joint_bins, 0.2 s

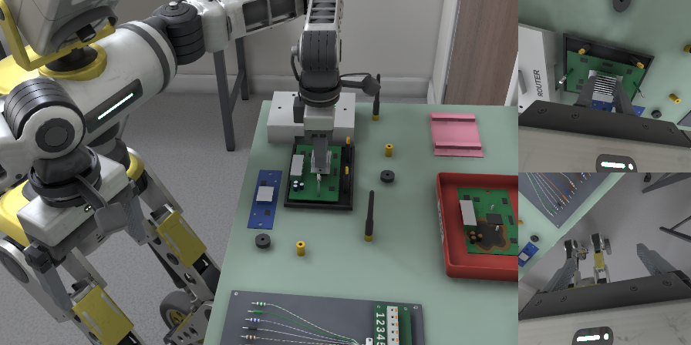R joints 131 60 -95 124 -56 103 -113, 301 -221 213, 0 0 -100, 0 -100 0, 110. L joints 89 67 -82 130 -87 95 -91, 334 241 59, 1 0 -100, 44 -90 0, 33. Torso joints 285. Base. Camera 733 -459 725, -46 60 -66, 82 56 -7

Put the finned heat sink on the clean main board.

128 128 128 128 128 128 128 255 124 128 126 128 123 124 128 63 128 128 128 128
